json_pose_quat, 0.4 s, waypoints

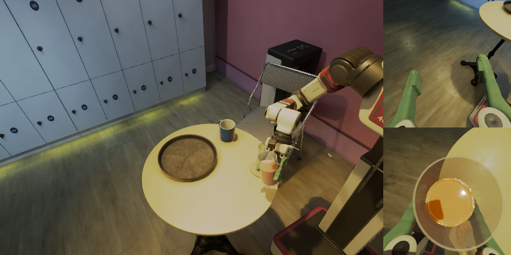R 342 -209 927, 55 26 -79, 11 -97 -23, 64. L 481 297 919, 61 -62 -50, -56 -78 28, 100. Camera 785 139 1620, -31 -69 -66, -88 47 -8
{"right": {"position": [0.342, -0.209, 0.927], "rotation": [0.129, -0.947, -0.020, -0.295], "gripper": 0.064}, "left": {"position": [0.481, 0.297, 0.919], "rotation": [0.269, 0.842, -0.199, 0.424], "gripper": 0.100}}

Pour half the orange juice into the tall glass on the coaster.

{"right": {"position": [0.259, -0.209, 0.928], "rotation": [0.175, -0.946, 0.030, -0.270], "gripper": 0.052}, "left": {"position": [0.480, 0.296, 0.919], "rotation": [0.269, 0.841, -0.199, 0.424]}}
